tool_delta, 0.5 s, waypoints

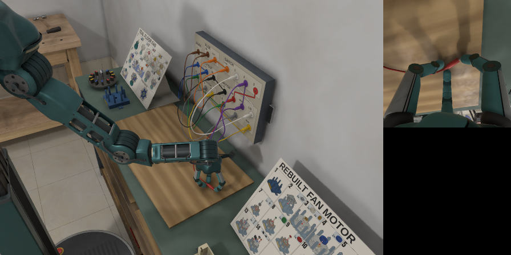R 78 887 751, 2 100 -2, -17 -1 -98, 32, tips 0 -17 153, 35 20 152, -13 8 152. Base. Camera 1766, 1 63 77, 100 -2 0

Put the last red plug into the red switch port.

R500500505500500500499t500501500i500500501m500500500 B500500500
